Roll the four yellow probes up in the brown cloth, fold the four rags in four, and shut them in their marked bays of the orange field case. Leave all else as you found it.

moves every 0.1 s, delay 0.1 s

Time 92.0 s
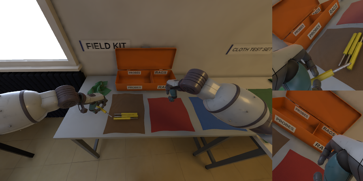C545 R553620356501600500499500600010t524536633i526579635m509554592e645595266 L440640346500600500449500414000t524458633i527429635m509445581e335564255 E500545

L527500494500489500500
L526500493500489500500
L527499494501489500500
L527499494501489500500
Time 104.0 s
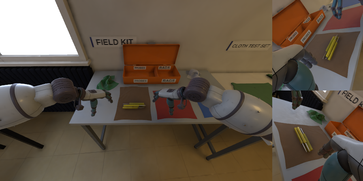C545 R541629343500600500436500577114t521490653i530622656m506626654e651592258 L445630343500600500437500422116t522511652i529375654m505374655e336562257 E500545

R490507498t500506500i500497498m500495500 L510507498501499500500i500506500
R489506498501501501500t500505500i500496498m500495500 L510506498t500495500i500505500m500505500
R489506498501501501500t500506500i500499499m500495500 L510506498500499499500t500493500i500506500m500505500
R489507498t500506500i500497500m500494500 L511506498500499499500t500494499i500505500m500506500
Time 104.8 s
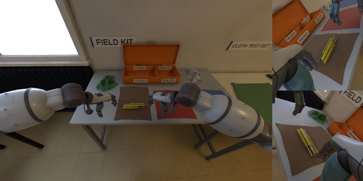C545 R533635342499600501438499579087t522505653i529611654m506614654e646599260 L453635342501600501439501421087t521495653i530389654m506386655e339568261 E500545

R489507498501501500500t500505500i500494500m500492500 L511506498501499500500t500495500i500506500m500507500
R489507498t500506500i500494500m500494500 L511507498t500494500i500506500m500506500
R490507498500501500500i500495500m500495500 L510507498500499500500t500492500i500505500m500508500
R490506498500501500500t500505500i500494500m500494500 L510507499t500491500i500506500
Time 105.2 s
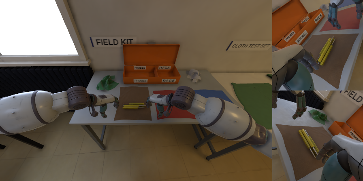C545 R528638341499600502440498580071t522512653i529603654m506605654e642604262 L458638341501600501440502420071t521488653i530398654m506396655e341572264 E500545

R489507498t500507500i500495500m500492500 L510507499500499500500t500490500i500505500m500507500
R489507498501501501500t500509500i500494500 L510507499t500491500i500506500m500506500
R490507498501502501500t500510500i500495500m500495500 L510507498501499499500t500492500i500505500m500508500
R490507497t500509500i501494500m500494500 L510508498501499499500t500497500i500505500e506506506
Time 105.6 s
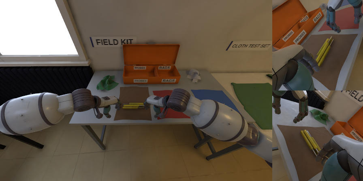C545 R524640340499600502441498581057t522519653i529597654m506597654e640606263 L462641341501600501441502419054t521478653i530404654m506403655e343575266 E500545

R491509498500501500500t500502500i501495500 L508509498500499500500t500498500i500505500m500505500
R493510499t500502500i500495500m500495500 L506510500500499500500t500497500i500505500m500505500
R495512499t500502500i500495500m500495500 L504512500i500504500m500505500
R497512499t500503500i500496500m500495500 L502512500t500500499i500501500m500501500
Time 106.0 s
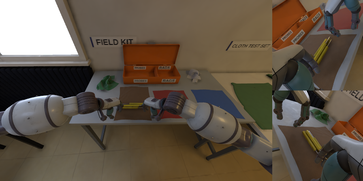C545 R521644340498600502442498582044t522526653i530590654m506591654e637610263 L465644340501600502442502418043t521474653i530410654m506410655e345577268 E500545

R499511500i500499500m500499500 L501510499t501492498i500505499m500503499
R500510500t500512498i500492499m500496499 L500509500t500499500i500501500m500501500
R501507500t500501500i500499500m500499500 L500507500t500498500i500502500m500502500
R501505500t500505499i500496499m500497499 L500505500t500490498i500508499m500505499
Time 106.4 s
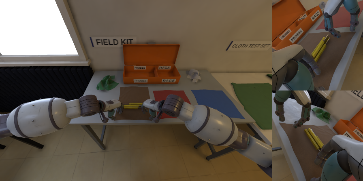C545 R520648340498600502442498582034t522531653i530585654m506586654e636612262 L466648340502600502442502418034t522469652i530414654m506414654e346580268 E500545

Rt500495501i500503501m500501501 Lt500501500i500499500m500501500
L500501500t500503501i500498500m500498500
Li500496501
Ri500501500m500501500
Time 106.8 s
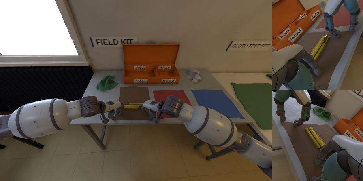C545 R520650340499600502442498582034t522531653i530585655m506586655e636612261 L466650340502600502442503418032t522468652i530415654m506415654e346580268 E500545

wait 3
R500501500 L500501500
R500502500 L500502500
R499503500 L500503500
R499503500 L500503500
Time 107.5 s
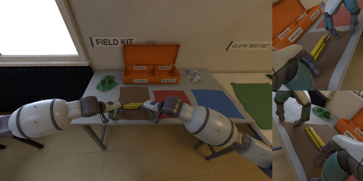C545 R520650340499600502442497582036t522530653i530586655m506586655e636612261 L466650340502600502443503418035t522470653i530414655m506414654e346581268 E500545

R500503500 L500503500
R500503500 L500503500
L500503500
R500503500 L500503500
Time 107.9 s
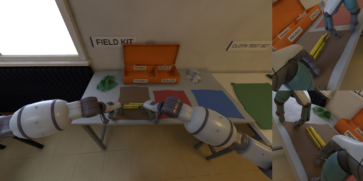C545 R520651340498600502442497582036t522530653i530586655m506586655e636613261 L466651340502600502443503418035t522470653i530414655m506414654e346581268 E500545

Lt500501500
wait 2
Lt500501501
Rt499500500
R500502500499501499500 L500503501499500501500
R500502501498501498500 L500503501498500502500
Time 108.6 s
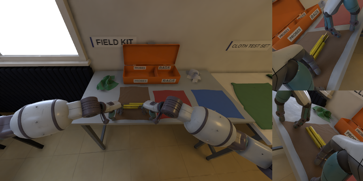C545 R520651340499600501442499582035t521531653i530586655m506586655e635613261 L466651340501600501442501418035t521469653i530414655m506414654e347581269 E500545

R500502502498500498500 L500502501497500502500t500502500
R500502502497500498500
R500503500t501499500 L500503500498500501500
L500503500499500501500t500499500
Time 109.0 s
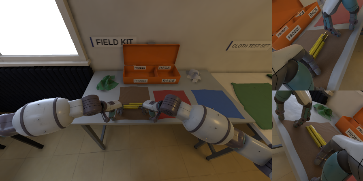C545 R520651340501600498443502582035t521530653i530585655m506586655e634613263 L466651340499600499442499418037t521471653i530414655m506414654e347581270 E500545

Lt500499500
R500503500i500501500 Li500499500
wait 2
Lt500499500
R500503501t500506499i500497499m500498499 L500503501t501491498i500504499m500502499
R499503502t501514497i500491498m500495498 L501503502t502481496i500511498m500505499
